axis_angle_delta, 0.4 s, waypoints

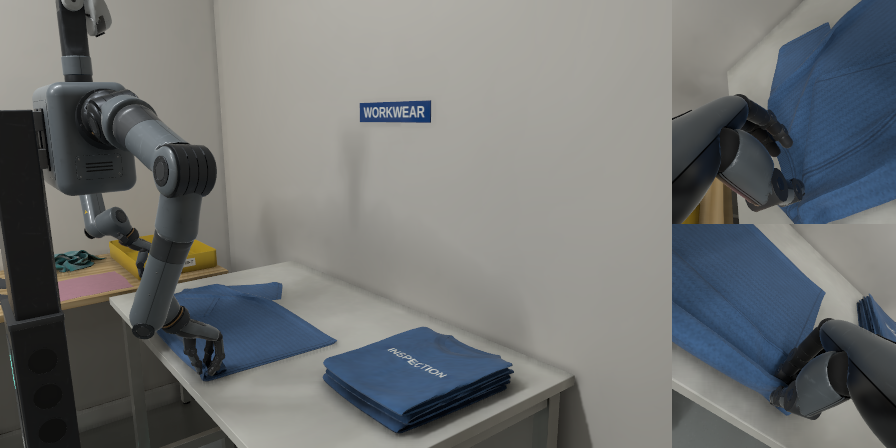R 195 -288 827, 1 0 -100, 100 0 1, 0, tips 16 37 124, 24 53 126, 6 54 125, -13 51 122. L 259 296 891, -2 1 -100, -100 -1 2, 38, tips 17 -20 124, 26 -74 125, 6 -74 125, -15 -74 121. Base. Camera -221 -1450 1405, 55 81 -20, 82 -57 -3

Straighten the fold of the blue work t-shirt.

right position: -1.0 0.0 0.0; gripper: 4.0; thumb: 0.1 -1.9 -0.1; index: 0.2 2.1 0.0; middle: 0.0 2.1 -0.1; ring: -0.2 2.1 0.0
left position: 0.0 0.0 0.0; gripper: 3.7; thumb: 0.0 0.1 0.0; index: 0.0 0.2 0.0; middle: 0.0 0.1 0.0; ring: 0.0 0.0 0.0
